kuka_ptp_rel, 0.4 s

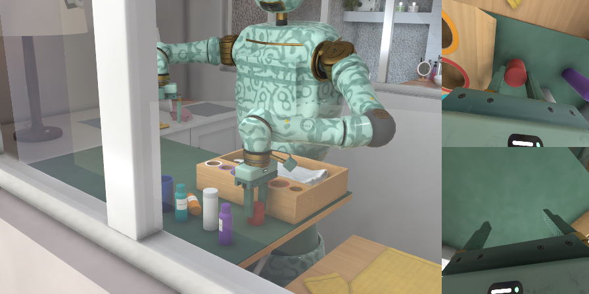R joints 89 51 -81 121 127 -117 53, 404 -208 150, 0 0 -100, -82 57 0, 110. L joints 56 53 -55 99 106 -115 -6, 471 322 38, -1 -1 -100, 99 14 -1, 41. Torso joints 348. Base. Camera 1199 1058 517, -61 -73 -30, -77 64 1

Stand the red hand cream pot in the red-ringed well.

R: GRIP(109.7)
L: PTP_REL {A1 2.17, A2 0.80, A3 -0.40, A4 1.08, A5 2.89, A6 -2.07, A7 1.86}
L: GRIP(38.6)
